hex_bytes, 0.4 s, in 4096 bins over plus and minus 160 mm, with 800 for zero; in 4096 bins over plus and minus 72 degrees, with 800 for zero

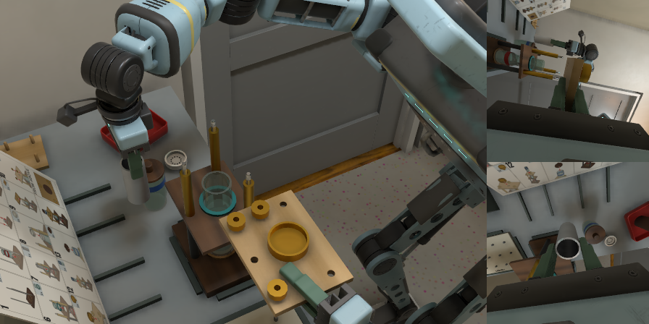R -202 839 731, -1 100 0, -44 0 90, 41. L 56 757 453, -64 0 77, 0 -100 1, 10. Camera 1066, -1 75 66, 100 1 0

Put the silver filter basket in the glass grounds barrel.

5816FE4A3800800800B8B800800800800800800FFF
